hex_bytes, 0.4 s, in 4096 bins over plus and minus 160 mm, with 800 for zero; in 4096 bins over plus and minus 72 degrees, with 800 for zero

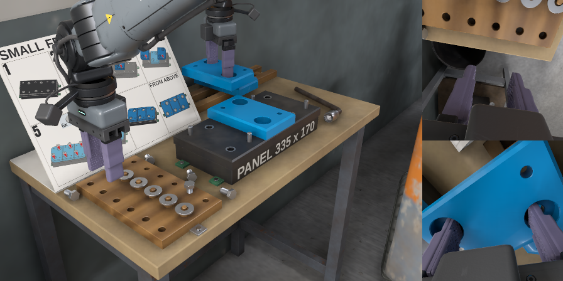R 16 406 1125, 0 100 0, -41 -1 91, 82. L -180 399 637, 0 100 0, 74 0 -68, 41. Base. Camera 511, -1 48 88, 100 1 0

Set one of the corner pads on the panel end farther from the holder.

5613B37EE8008008003C6800800800800800800919800800800
